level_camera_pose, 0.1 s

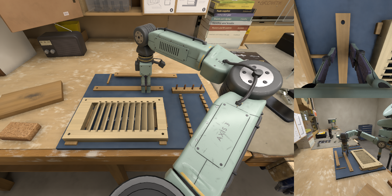R -5 400 501, 0 100 0, 0 0 -100, 40. Base. Head 0 44. Camera 434, 0 69 72, 100 0 0
R499600375500600500500500400040 B500500500 E500500

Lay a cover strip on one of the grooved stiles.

R499600375500600500500500400018
